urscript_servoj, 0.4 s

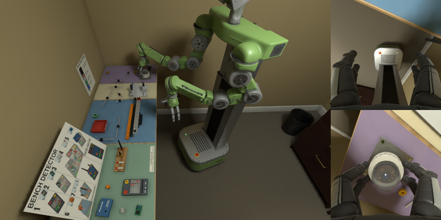R joints 46 10 47 53 125 141 64, 419 -553 34, 0 0 -100, 97 26 0, 75, tips 19 -45 146, 18 46 147, -18 45 147, -18 -45 147. L joints -26 -40 95 61 111 158 -132, 386 45 102, 0 0 -100, 0 -100 0, 126, tips 18 74 147, 18 -74 147, -18 -74 147, -18 74 147. Torso joints 662. Base. Camera 684 751 974, -22 -63 -74, -94 34 -1
servoj([0.8100, 0.1735, 0.8184, 0.9212, 2.1834, 2.4664, 1.1111]) # right
rq_move(103) # right
set_thumb([0.019, -0.045, 0.146]) # right
set_index([0.018, 0.046, 0.147]) # right
set_middle([-0.018, 0.045, 0.147]) # right
set_ring([-0.018, -0.045, 0.147]) # right
servoj([-0.4613, -0.6970, 1.6621, 1.0665, 1.9425, 2.7565, -2.3084]) # left
rq_move(0) # left
set_thumb([0.018, 0.074, 0.147]) # left
set_index([0.018, -0.074, 0.147]) # left
set_middle([-0.018, -0.074, 0.147]) # left
set_ring([-0.018, 0.074, 0.147]) # left
set_torso([0.662])
set_base([0.000, 0.000, 0.0000])

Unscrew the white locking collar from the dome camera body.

servoj([0.8100, 0.2158, 0.7169, 1.0089, 2.1340, 2.5302, 1.6177]) # right
rq_move(148) # right
set_thumb([0.019, -0.033, 0.146]) # right
set_index([0.018, 0.033, 0.147]) # right
set_middle([-0.018, 0.033, 0.147]) # right
set_ring([-0.018, -0.033, 0.147]) # right
